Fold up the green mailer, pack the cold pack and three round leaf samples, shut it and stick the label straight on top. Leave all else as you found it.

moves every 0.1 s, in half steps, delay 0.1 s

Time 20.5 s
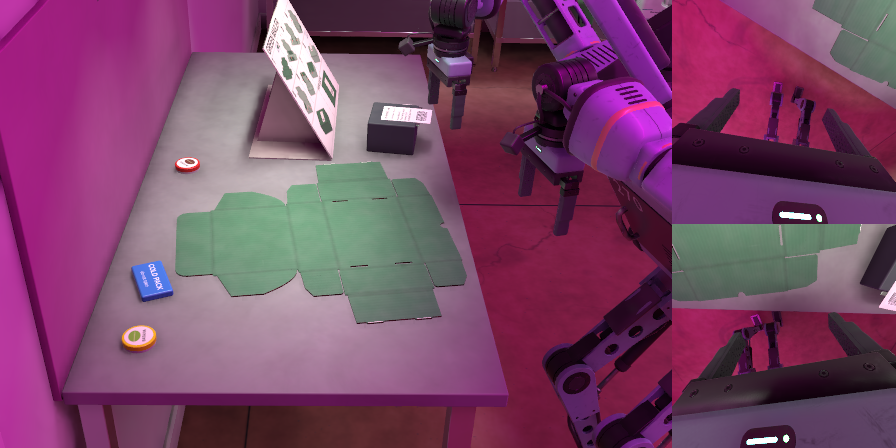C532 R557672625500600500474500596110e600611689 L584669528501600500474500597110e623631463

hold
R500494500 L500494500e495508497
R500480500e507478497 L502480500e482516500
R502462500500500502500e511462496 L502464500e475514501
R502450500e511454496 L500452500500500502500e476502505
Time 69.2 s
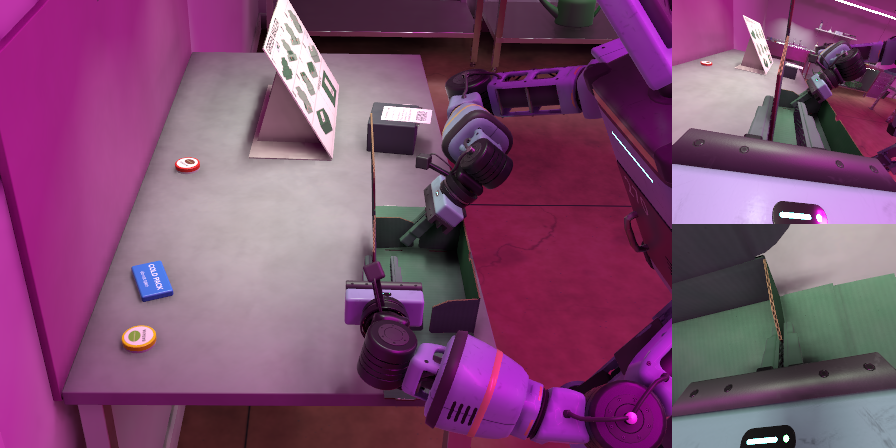C532 R535713574436577501501500600003e574674651 L520683511501500600600500499029e593692439

L511516406488496469500e526476450
L520530429478492449495
L526532440472490437500
L527534444471490433489
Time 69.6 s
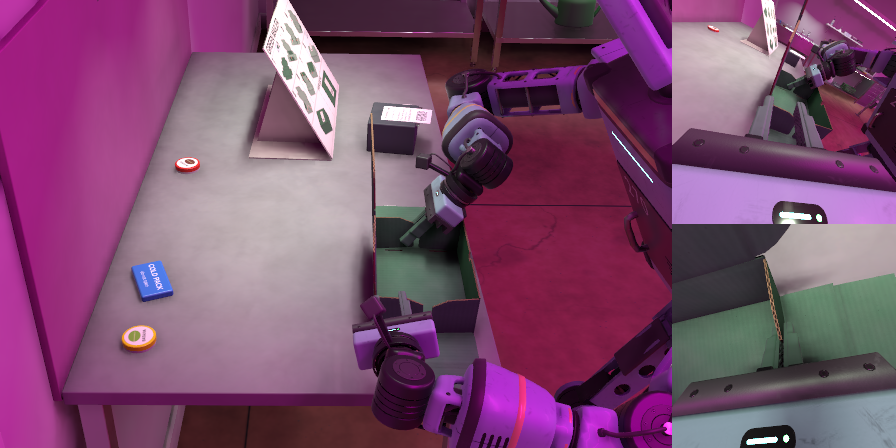C532 R535713574436577500501500600003e574674651 L523686494499510600598478503028e599687428

L527536448473486431500
L527536455473484433494e524462462
R500506502500502502500 L527534467475480440500
R500506502498502502500 L525530476476474446497
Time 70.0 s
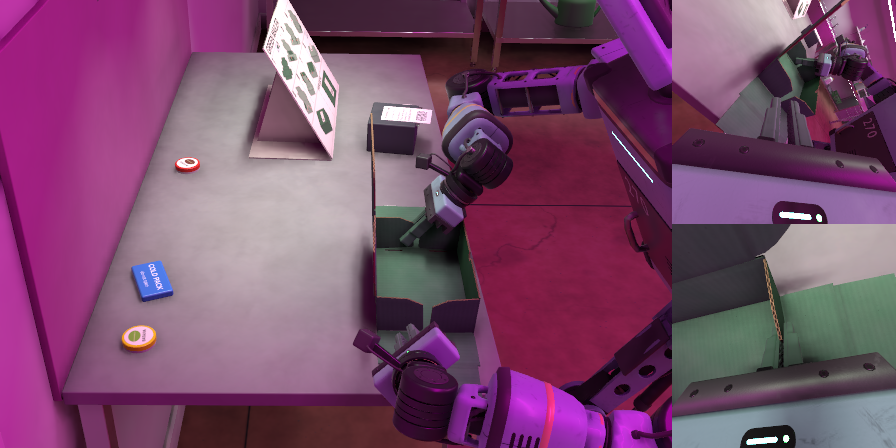C532 R535713574436577500501500600003e574674651 L530694482500533594570433524011e605679419

R500506502498500502500 L524532480476472448500
R500506502498500502500 L526530481476472448500
R500506502498500502500 L526530483476472448500
R500506502496500501500 L526532481478474449494
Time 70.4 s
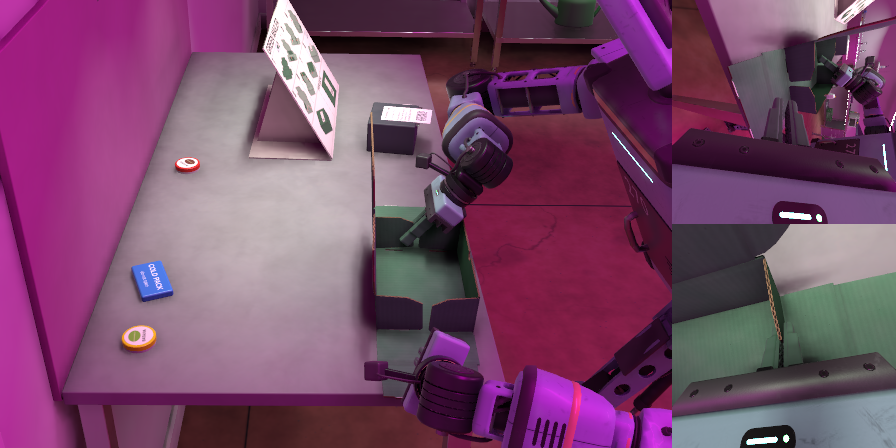C532 R535713574436577500502502600003e574674652 L536701477498551586532419549006e611674412

R500506502494500501500 L521538476482478460500
R499506504489500502500 L514542470487484471500e507490493
R499506504487500502500 L508538471493492484500
R499506504487500502500 L502530478
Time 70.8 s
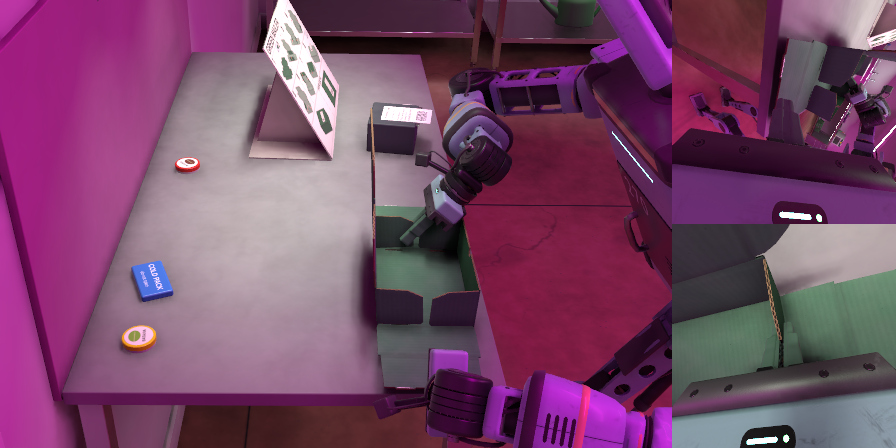C532 R535713574436577495501508600003e576674654 L540709472501561579502421561000e614670410

L500518488
hold
hold
hold
L498510512
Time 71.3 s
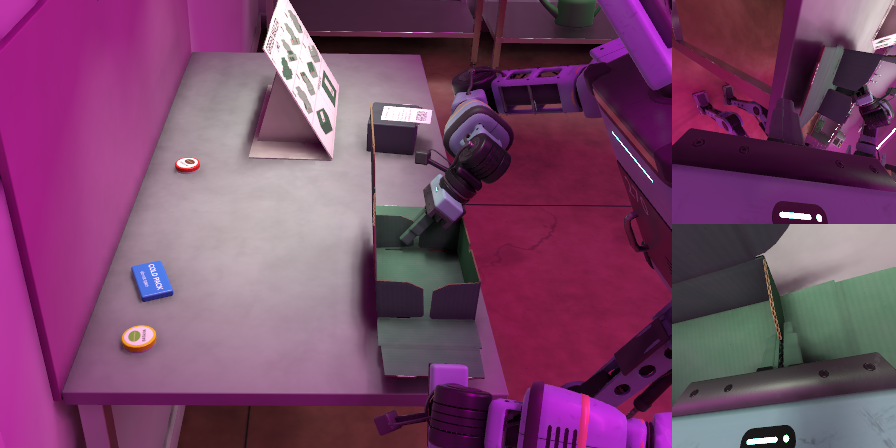C532 R535713574436576492501512599003e578674656 L540712469501562579501421562000e615671410

L495518524
L496522538
L496518548
L499502547496500499500
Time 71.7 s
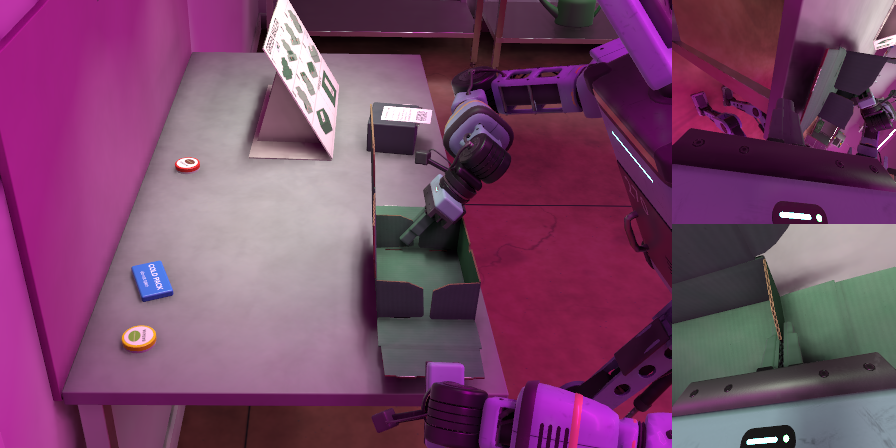C532 R535713574436576492501512599003e578674656 L539715474501562579501421562000e613673411

L501480537492500500500
R500506500504500501500 L501460527492500500500
R498506498510500500500 L501450525
R499508494514500501500 L500446539504500499500e487482502
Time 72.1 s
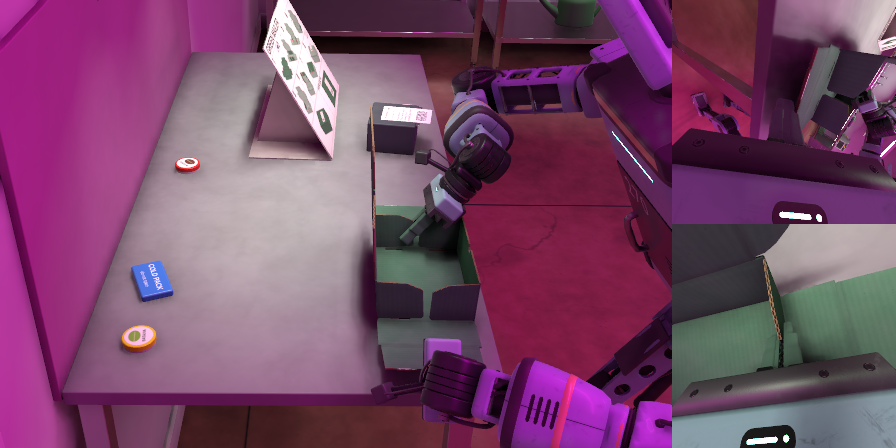C532 R535713575436576493501511599003e578674656 L539713482501565576502424565000e611672412

R499508496514500501500 L500444553510500500500
R499508496510500500500 L500444563
L500450569504500501500
L499464565
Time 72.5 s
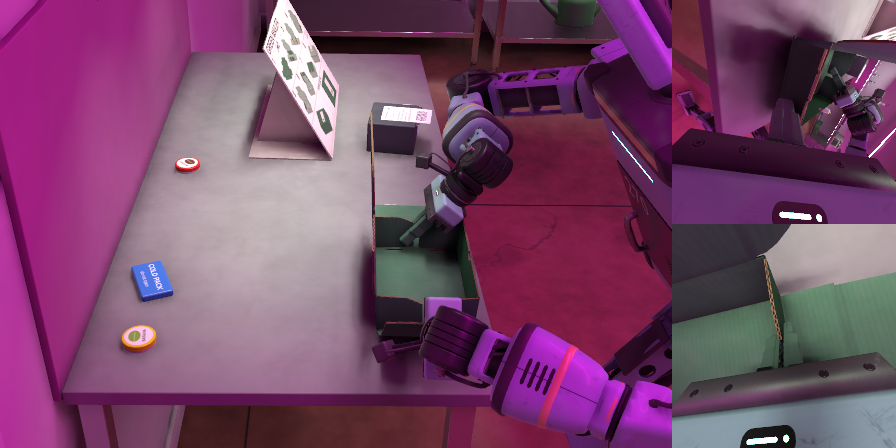C532 R535713574436577500501501600003e575674652 L540699493501562578501422562000e607669413

L499480555504500499515
L499492545506500499500
L500500541506500499540
L500504541508500500500e487506512
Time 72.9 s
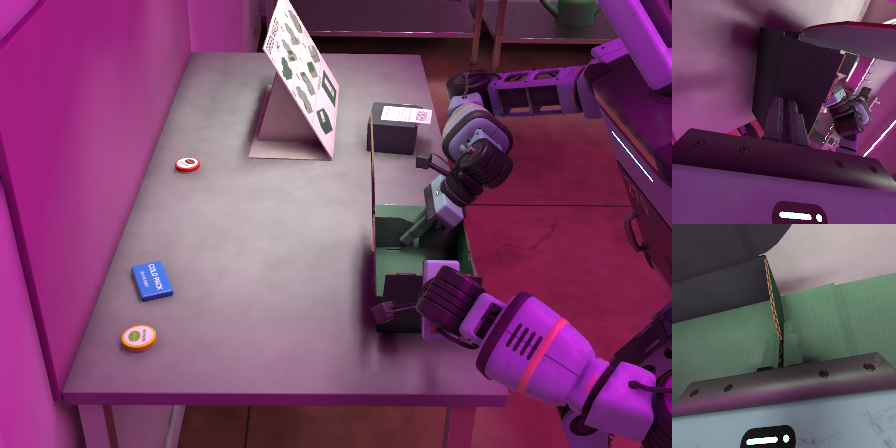C532 R535713574436577500501500600003e574674651 L540694505501560580501420560013e602669417

L499512545508500500531
L498520549504500501500
L497528546495500503514
L493528533480500508500
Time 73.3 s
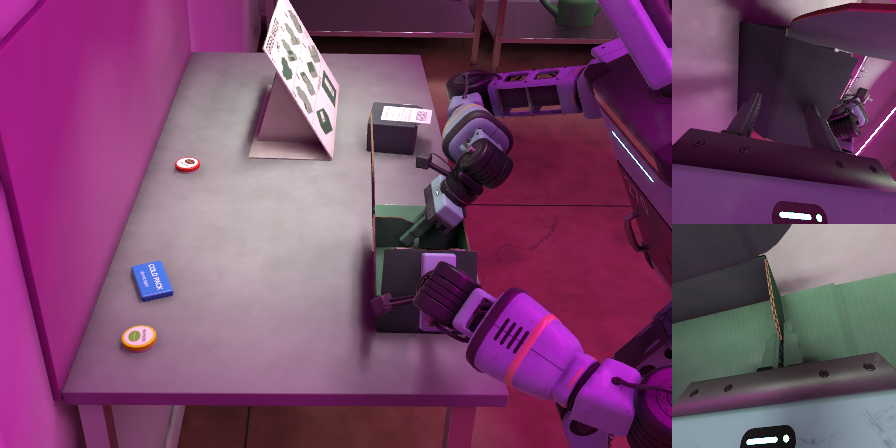C532 R535713574436577501501500600003e574674651 L540696515501556583501417556058e599672420

L491520523467498512500
L489518514458496514500
L488518510456496514500
L489518504456494516500
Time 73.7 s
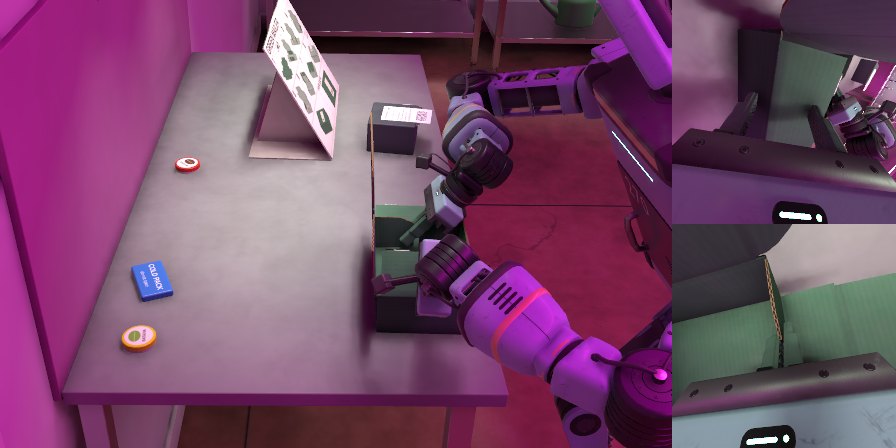C532 R535713574436577501502500600003e574674651 L539701520496572569507431572068e593668425

L491518502458492518496e469460524
L490518500459492520500e470462527
L490516498459490520491
L491514496461488523500
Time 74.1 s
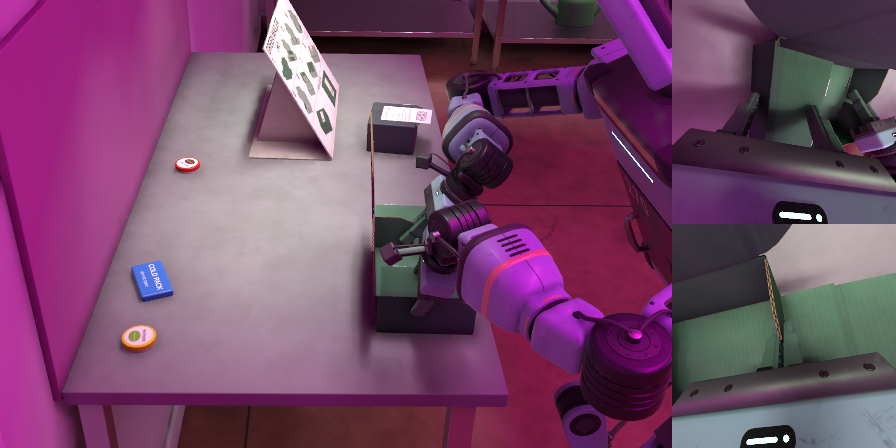C532 R535713574436577501502500600003e574674651 L537705521482588543510458590064e586660430

L493514496461488523495
L493516495461486521500
L493518493463484521496
L494524489465484520500
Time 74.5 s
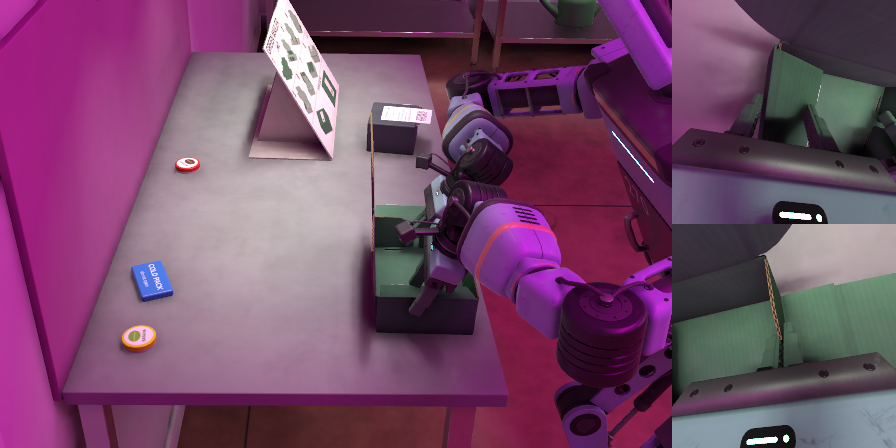C532 R535713574436577501502500600003e574674651 L536707521464592514506488599054e579655439

L495528485468486518493
L494530478475488513500e486500530
L495528476488494510481e496502507
L495518483503502505500
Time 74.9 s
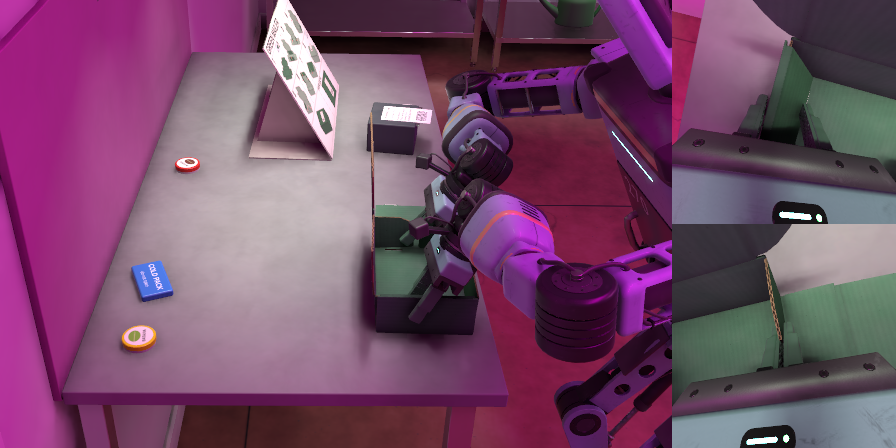C532 R535713574436577501502500600003e574674651 L535713518452587489496510599044e575654448

L498514489512508500490
L498516491513508496490
L497516493511506496490
L498514491505502497490
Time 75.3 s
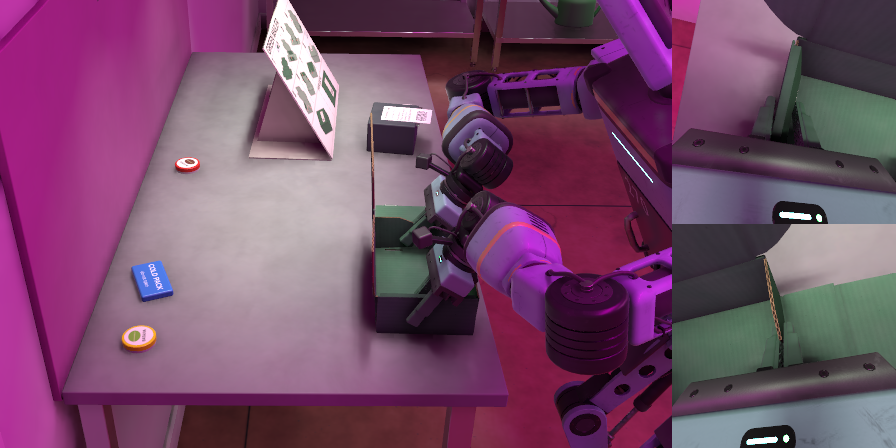C532 R535713574436577501501501600003e574674651 L535714517449586499501502600023e578656442

L498514491498500498490
L498514491495500497491
L498514491495498497491
hold
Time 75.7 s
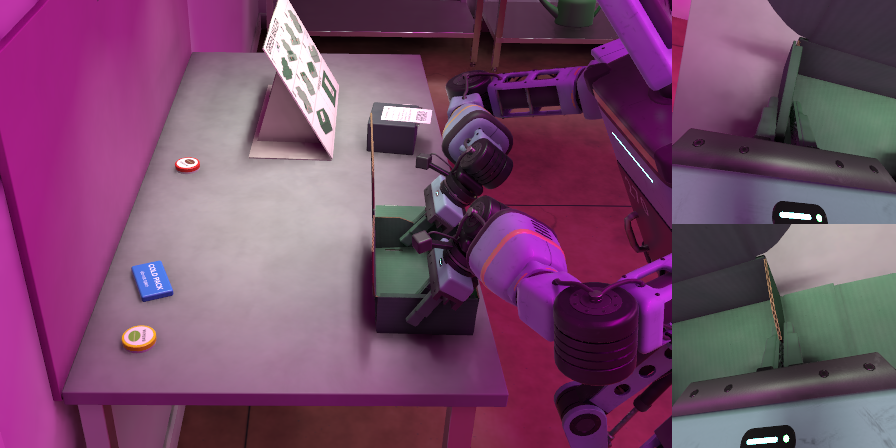C532 R535713574436577501501501600003e574674651 L535714517449586503503498600017e579656440

L497514493
L499514496488496498500
L498512498482492496500
L500510500476486497500
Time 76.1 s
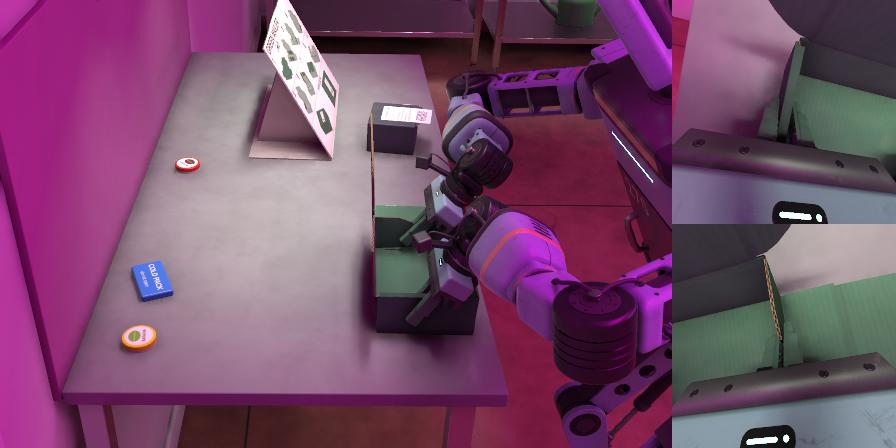C532 R535713574436577501501500600003e574674651 L535714516449586502502498600015e578656441

L502508500472484498520
L502506500478488498500
L498506498488494498508
L497504495506502499500
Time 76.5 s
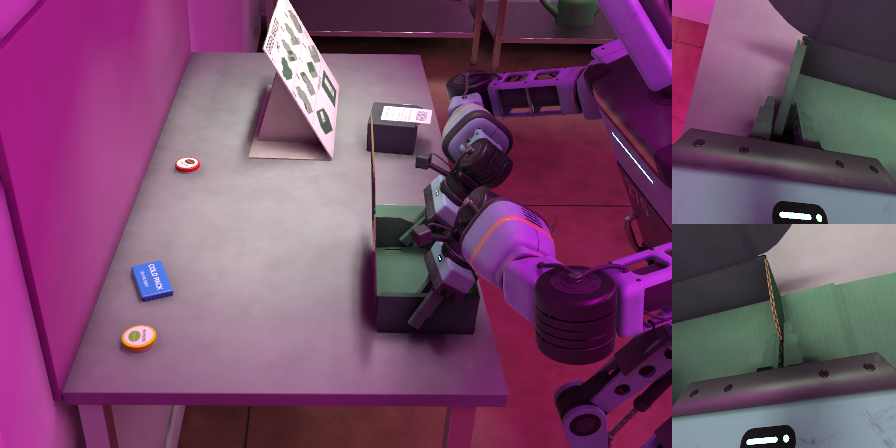C532 R535713574436577500501500600003e574674651 L535714516450585485494514599032e575655448

L498506498518510500472
L498504502520512500500e520502459
L497502504518510500500
L500500502510506500500
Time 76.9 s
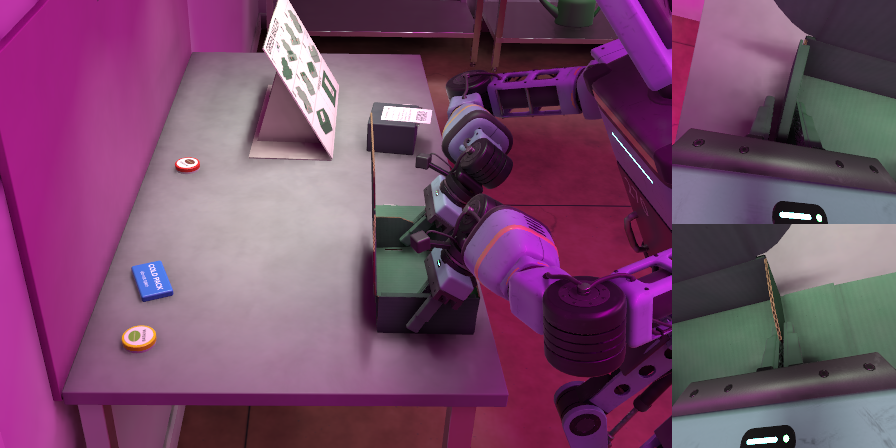C532 R535713574436577500501501600003e574674651 L535715515450586494498506600027e577656443

hold
hold
L498502500498500500497
hold
hold
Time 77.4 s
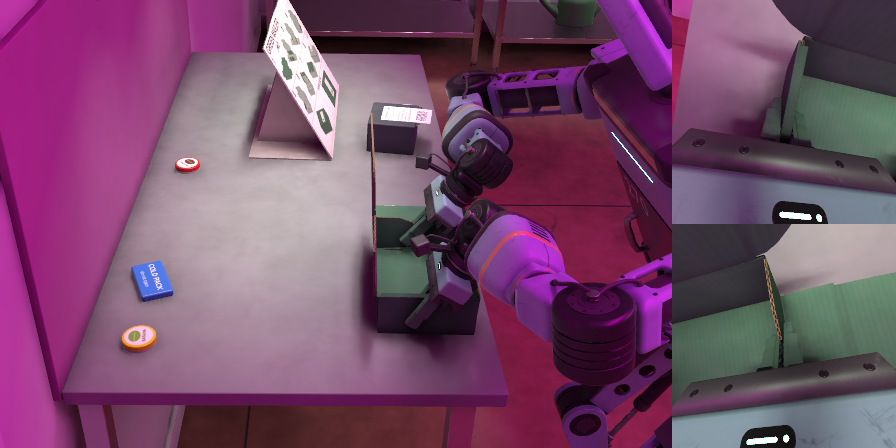C532 R535713574436577500501500600003e574674651 L535715516450586501502500600009e579656440

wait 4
L498508498
L498512498
L498522498
L498532498
L498542498500500498505
L498546498
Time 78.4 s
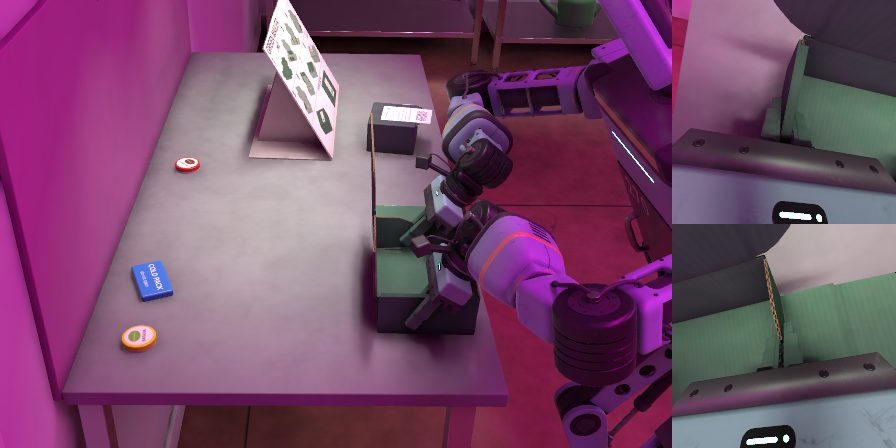C532 R535713574436577500501501600003e574674651 L535716516449586501502500600010e579657440

L498542498
L496542497497500504500
hold
hold
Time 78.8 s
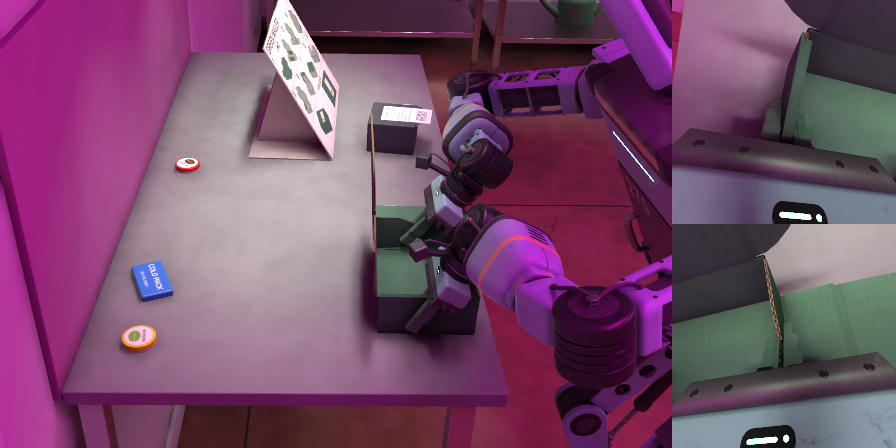C532 R535713574436577500501501600003e574674651 L535718516452587502502499600010e579658440

hold
hold
R500506500 L496536497
R502504502502500500510 L496530497
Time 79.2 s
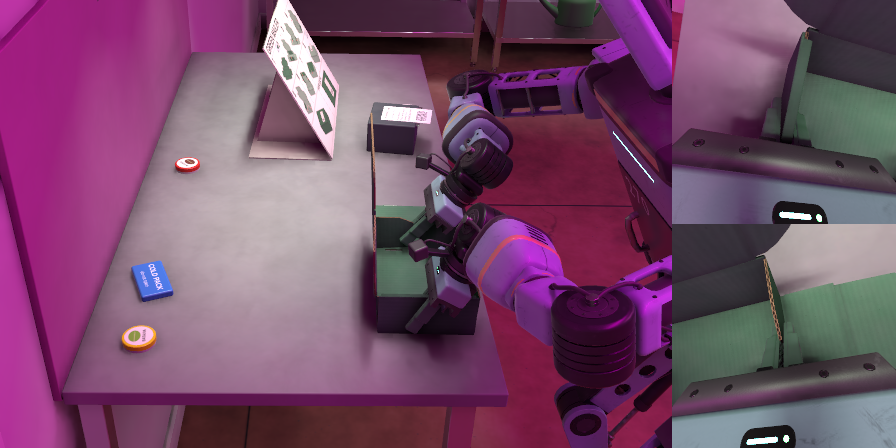C532 R535713574436577500501501600003e574674651 L535718516452587501502500600010e579658440

R502500502502500500506 L499522496
R505494503502500500519 L499512494499498504500
R511474504500500502500 L499506494
R518450504498500502518e497474505 L501500496
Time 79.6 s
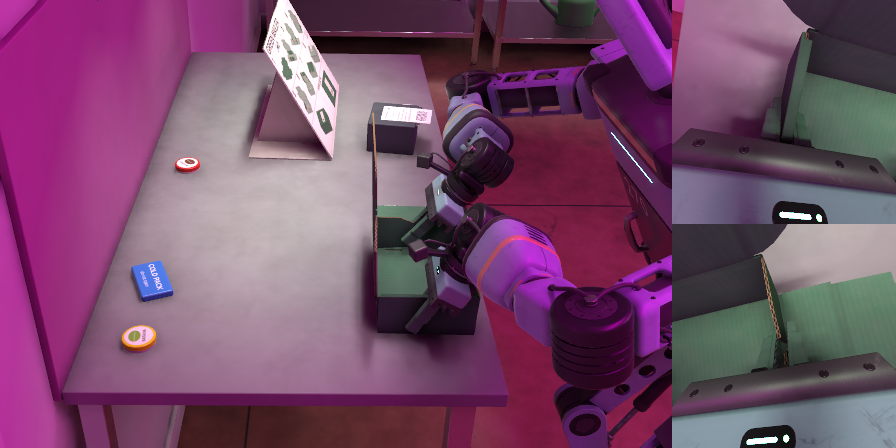C532 R536712575436577501501500600018e574674651 L535718516452588501502500600010e579658440

R527430505496502497500e494464509
R532424513489504492500e502462519 L498502498
R521450529474510478500
R507480544458514465491
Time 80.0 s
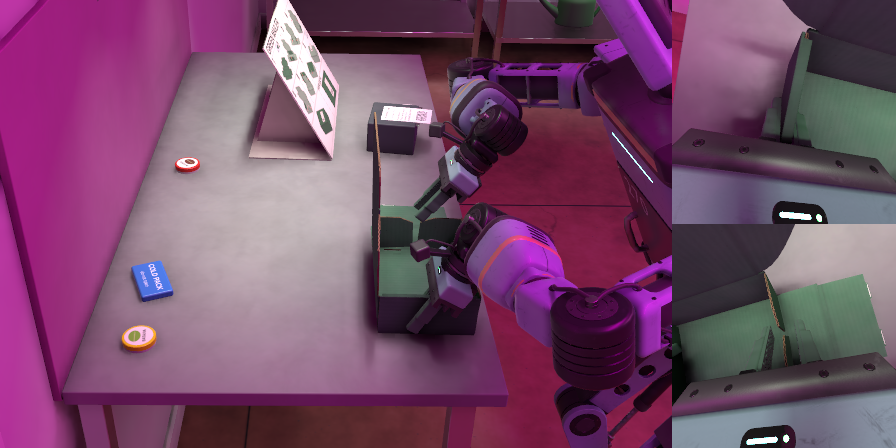C532 R542698577439580497503507600029e574667654 L535717515451587501501500600010e579658440

R500496551447516459500
R498498553443518458482
R496496550445516458500
R496498552449510461489
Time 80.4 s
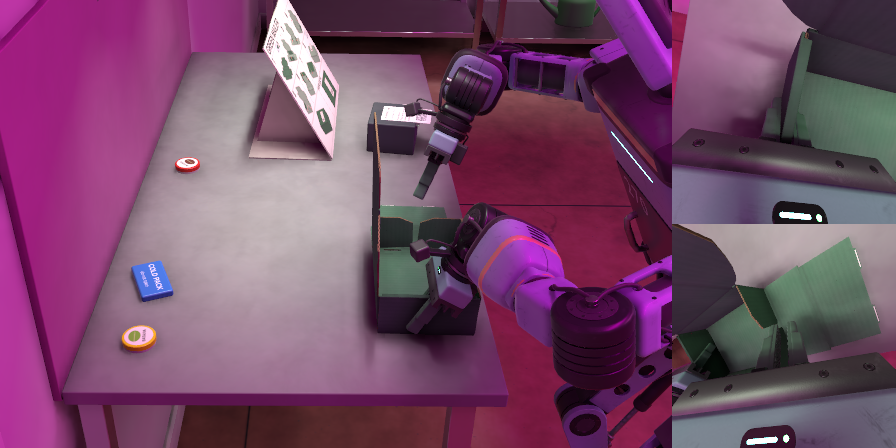C532 R542697587461588474520536591011e590665672 L535717515451587501501500600010e579658440

R496508558454494475500 L498504500502500502500
R499518565459476490500
R501522567464468499500 L498502498503500505500
R501524566468464506500
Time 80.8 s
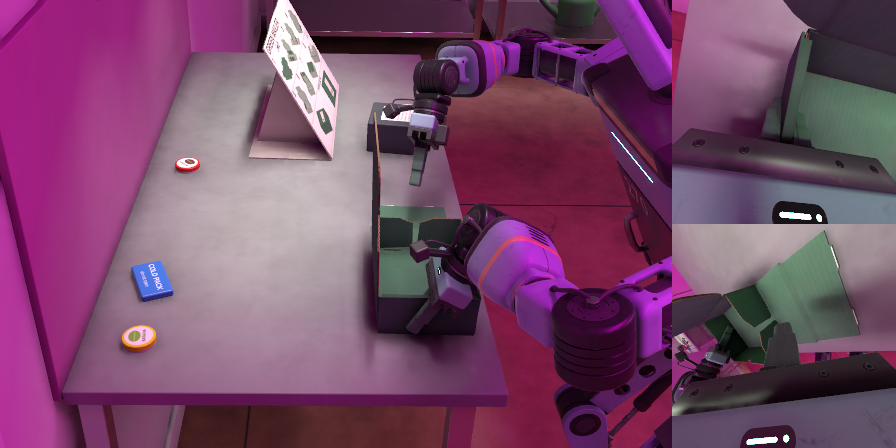C532 R542699601483578440523563574000e609661683 L535717515451587501501499600010e579658440

R502528564472464509500e529514508 L498504498505502503500
R502536562476470507500e514524501 L498504498510502502500
R503542556483476505500 L498504498512500502500
R502536541491486502500 L498504498512500502500
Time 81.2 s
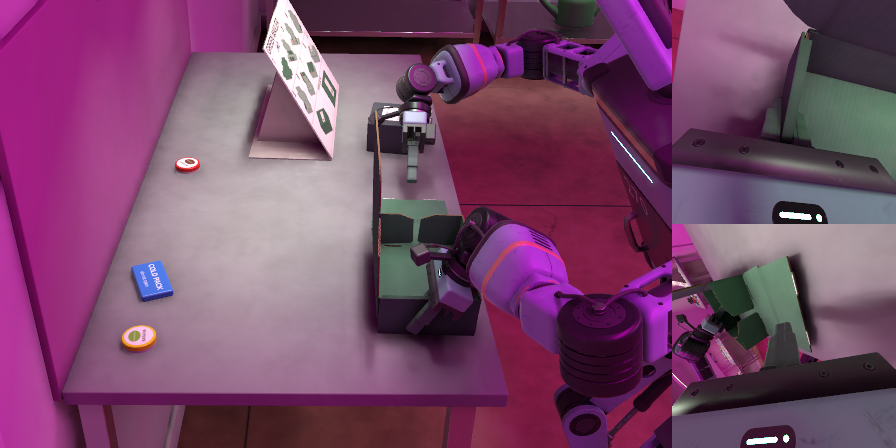C532 R542705615496563423504577563000e616663686 L535717515451587506501494600010e581659437

R501528525 L498504498511502504500e514504482
R500516508
R500506502
hold
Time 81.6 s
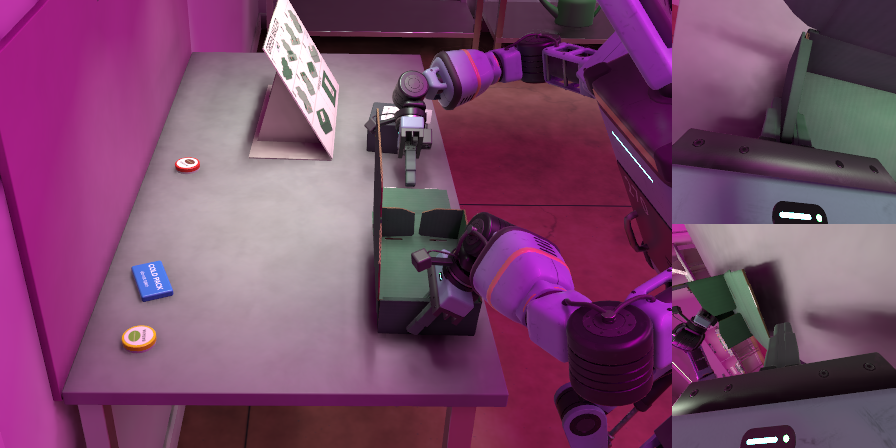C532 R542710620499561421501579561000e616665686 L535717515451586511501488599010e583659434

hold
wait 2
R502498498
hold
R500500498
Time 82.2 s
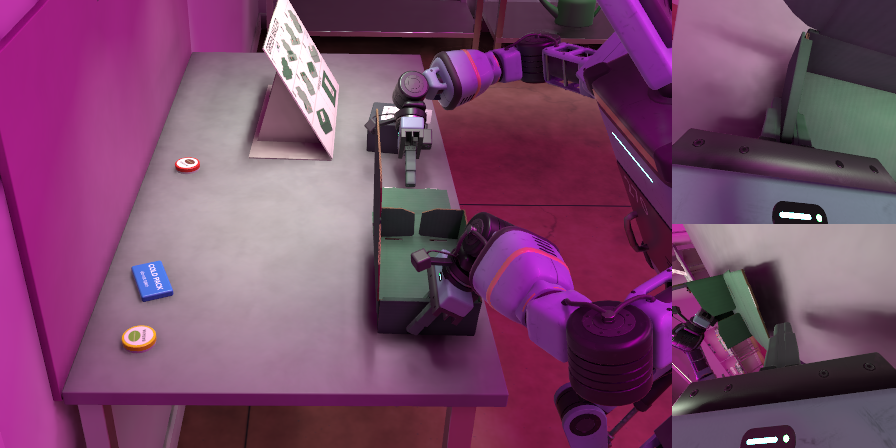C532 R542710620499562421501579562000e616665686 L535717515451587511501488599010e583659434

hold
hold
R498508489
R495516476
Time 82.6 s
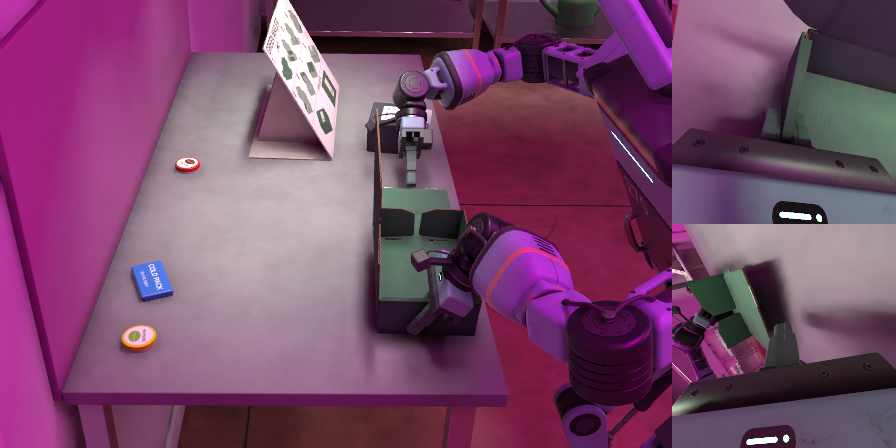C532 R542710620499562421501579562000e616665686 L535717515451587511501488599010e583659434

R494520460500498500500
R495516452
R497500455504500501500
R497478463508500500500 L498504500499500504500
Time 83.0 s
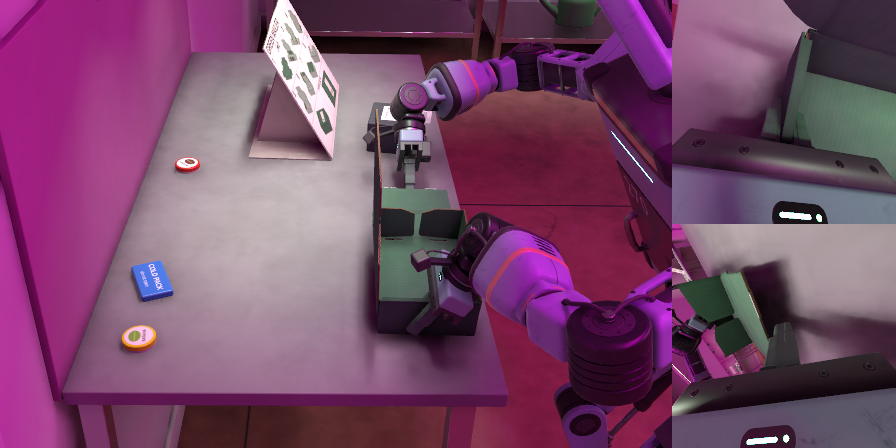C532 R541714611500562421500579562000e613669684 L535717515451587511501488599010e583659434

R499458473508500500500 L498504500493500503500
R499448475 L498504502489500504500
R499442463496500501500 L500502502485500505500
R499442445490500500500 L499502504485500505500
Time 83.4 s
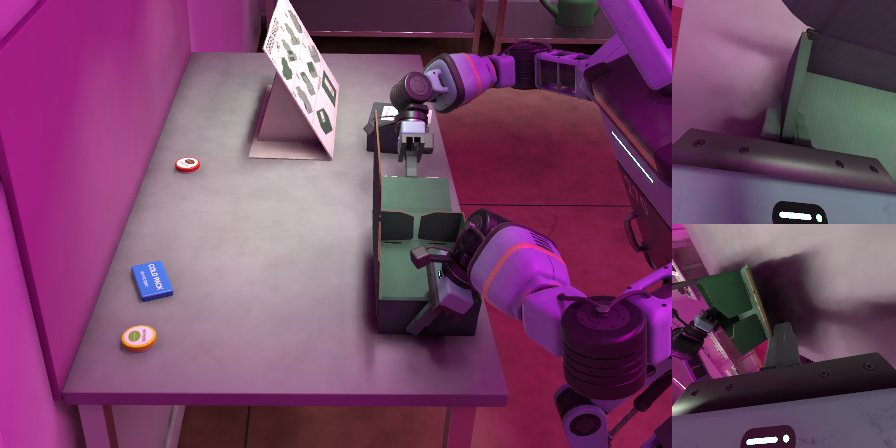C532 R541704605499565424500576565000e610668683 L535717515451587506501494600010e581659436

R499446433 L500504502489500502500
R498452430496500499500
R498464436496500499500e465506481 L498502502499502504500
R499480445494500501517
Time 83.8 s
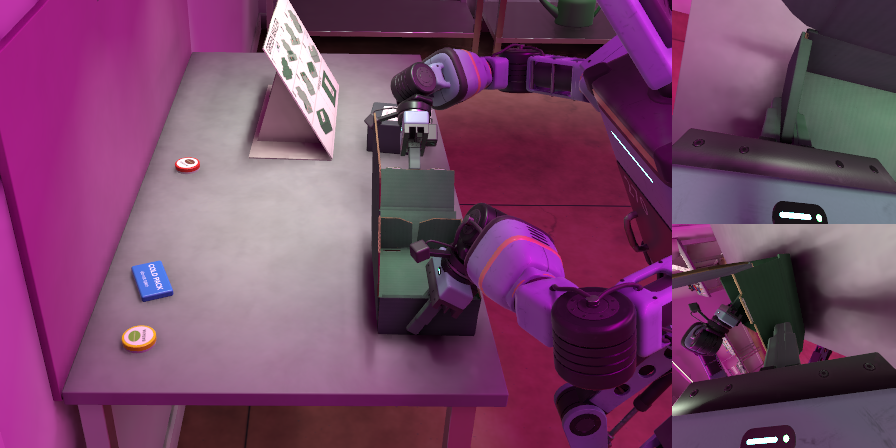C532 R541693591500562421500579562000e605670680 L535717515451587500501500600010e579658440

R499492455494500501500
R500500461494500501539
R498506459492500500500
R499514453492500500529
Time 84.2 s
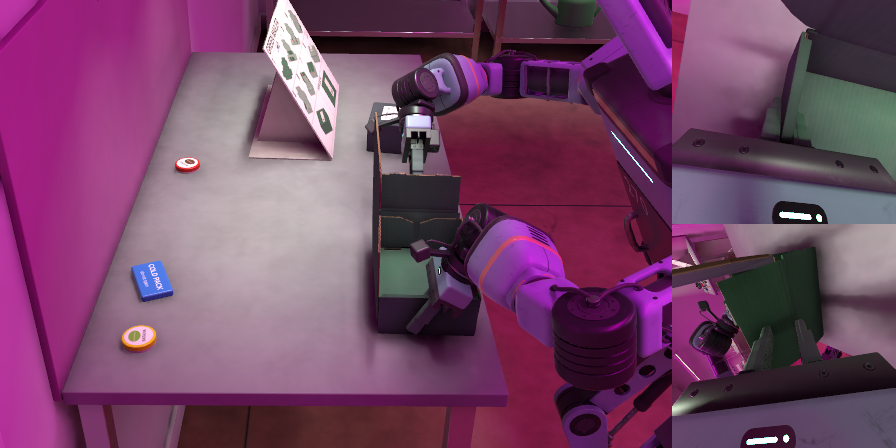C532 R541691581499558419500581558038e600672676 L535717515451587501501500600010e579658440

R498522451498500502500
R497528455507500504512
R495526466523500507500
R494522478537502509500
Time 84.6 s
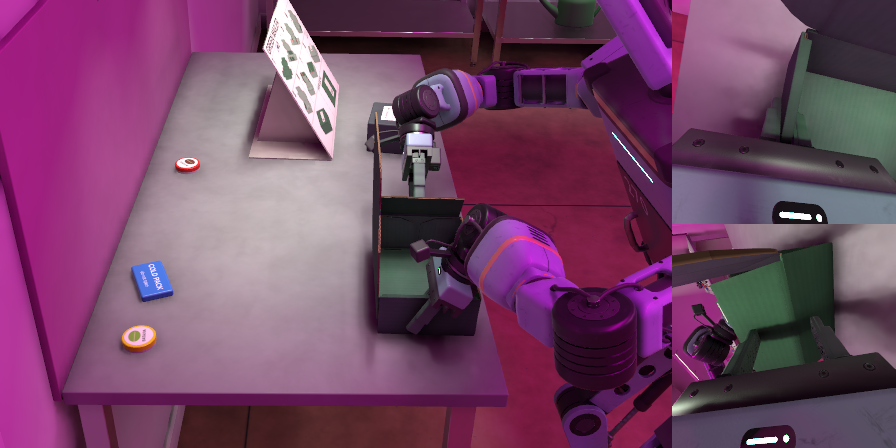C532 R541695572499558418499581558067e595676672 L535717515451587501501500600010e579658439

R492518488542504513500
R491520492544504513500e456474473
R491520496544504515500
R490518498544506517496
